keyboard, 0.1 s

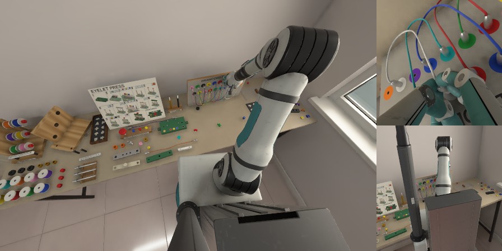R 277 637 685, -13 86 49, -23 -51 83, 28, tips 0 28 100, 6 -2 144, 12 13 145, -14 14 147, -9 -3 145. Base. Camera 837, 0 88 48, 100 0 0

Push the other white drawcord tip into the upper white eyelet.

> w1 z3 middle 0 3 1
